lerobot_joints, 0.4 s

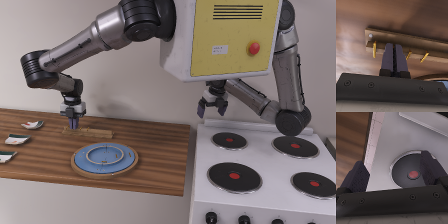R joints -15 19 -20 132 8 -99 27, 293 -194 114, 21 3 -98, 1 -100 -3, 94. L joints 47 47 -78 77 65 -64 3, 505 353 38, 0 0 -100, -49 -87 0, 3. Torso joints 671. Base. Camera -875 561 678, 84 -39 -38, -41 -91 5
{"right_j1.pos": -14.9, "right_j2.pos": 18.8, "right_j3.pos": -19.5, "right_j4.pos": 132.1, "right_j5.pos": 8.4, "right_j6.pos": -99.3, "right_j7.pos": 27.4, "right_grip.pos": 100, "left_j1.pos": 47.0, "left_j2.pos": 46.7, "left_j3.pos": -78.3, "left_j4.pos": 77.1, "left_j5.pos": 65.1, "left_j6.pos": -64.3, "left_j7.pos": 3.4, "left_grip.pos": 3, "t1.pos": 671.4, "forward.pos": 0.0, "left.pos": 0.0, "turn_left.pos": 0.0}

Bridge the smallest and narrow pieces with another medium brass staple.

{"right_j1.pos": -14.9, "right_j2.pos": 18.8, "right_j3.pos": -19.5, "right_j4.pos": 132.0, "right_j5.pos": 8.3, "right_j6.pos": -99.2, "right_j7.pos": 27.4, "right_grip.pos": 100, "left_j1.pos": 48.5, "left_j2.pos": 48.6, "left_j3.pos": -79.8, "left_j4.pos": 81.1, "left_j5.pos": 65.4, "left_j6.pos": -65.2, "left_j7.pos": 3.4, "left_grip.pos": 0, "t1.pos": 672.0, "forward.pos": -0.1, "left.pos": -0.1, "turn_left.pos": 0.0}
